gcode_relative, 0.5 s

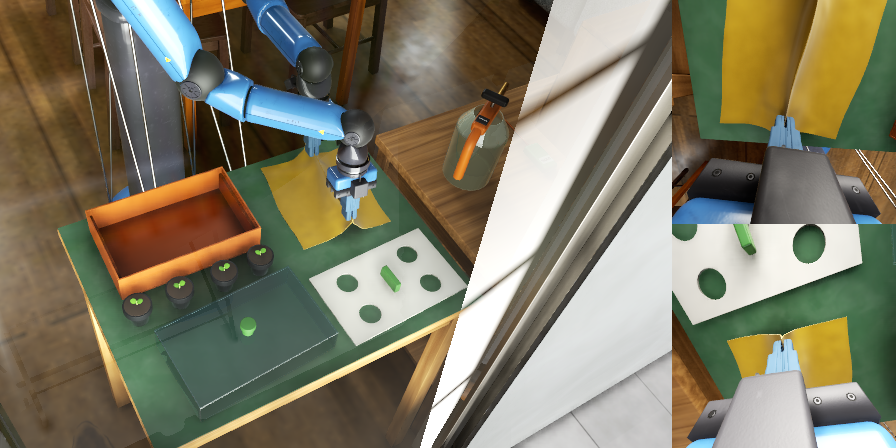R 551 46 64, 15 -4 -99, -35 -93 -2, 2. L 363 117 64, 15 -4 -99, -35 -94 -1, 2. Base. Camera 1114 -780 1239, -37 51 -77, 71 69 12

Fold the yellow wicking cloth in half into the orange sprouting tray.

T1 G91 G1 X-17.4 Y-29.6 Z76.6 A4.4 B-7.1 C-15.0 S0.0
T2 G91 G1 X12.0 Y14.8 Z75.9 A4.4 B-7.1 C-15.0 S0.2
